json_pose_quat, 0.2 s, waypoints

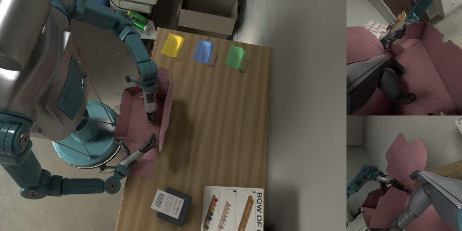R 385 -105 845, -20 96 -21, 91 26 33, 96, tips 15 -37 106, 21 130 107, 8 131 108. L 424 30 817, 1 -1 -100, -36 93 -1, 65, tips 13 -6 124, 21 -86 125, 4 -85 125. Base. Camera 501 -336 1919, 3 31 -95, 99 15 8
{"right": {"position": [0.385, -0.105, 0.845], "rotation": [0.413, -0.382, -0.676, -0.475], "gripper": 0.096, "thumb": [0.015, -0.037, 0.106], "index": [0.021, 0.130, 0.107], "middle": [0.008, 0.131, 0.108]}, "left": {"position": [0.424, 0.030, 0.817], "rotation": [0.003, -0.182, 0.983, -0.003], "gripper": 0.065, "thumb": [0.013, -0.006, 0.124], "index": [0.021, -0.086, 0.125], "middle": [0.004, -0.085, 0.125]}, "base": [0.000, 0.000, 0.000]}

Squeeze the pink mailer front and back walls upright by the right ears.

{"right": {"position": [0.380, -0.099, 0.839], "rotation": [0.407, -0.401, -0.661, -0.486], "thumb": [0.015, -0.036, 0.106], "index": [0.021, 0.129, 0.107], "middle": [0.000, 0.127, 0.111]}, "left": {"position": [0.422, 0.031, 0.805], "rotation": [-0.002, -0.180, 0.984, -0.008], "gripper": 0.062, "thumb": [0.015, -0.010, 0.124], "index": [0.022, -0.086, 0.125], "middle": [0.004, -0.086, 0.125]}, "base": [-0.001, 0.000, -0.001]}
